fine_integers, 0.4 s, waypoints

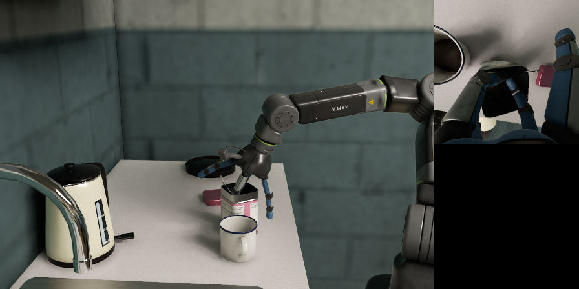R 481 -18 97, 43 6 -90, 13 -99 -1, 1, tips 0 -8 146, 101 0 140, 1 9 146, -101 0 139. Camera 65 935 555, 42 -86 -29, -90 -44 0
48119,-1837,9688,-30246,-1911,-6898,146,0,-808,14578,10072,10,13952,55,938,14646,-10109,6,13888

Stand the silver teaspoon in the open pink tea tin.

48322,-1935,9361,-29904,-2034,-8085,0,0,-661,14519,10064,10,13959,-245,438,14346,-10206,6,13889
